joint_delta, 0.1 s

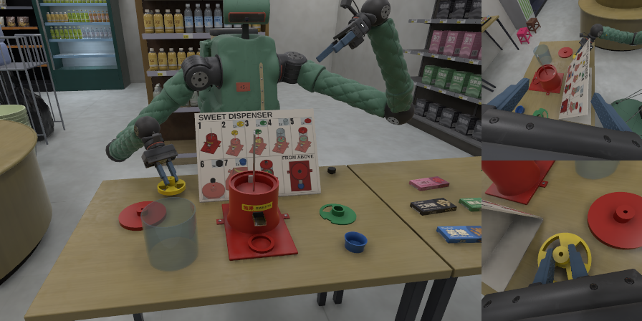R joints -17 46 24 138 -122 76 1, 553 -444 53, 64 26 -72, 38 -93 1, 24. L joints 68 36 -28 120 -77 85 -29, 631 77 457, 9 -81 -58, -93 14 -34, 110. Torso joints 543. Camera 1517 -506 556, -86 28 -42, 31 95 -1

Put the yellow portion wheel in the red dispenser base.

R539524507519502543569490
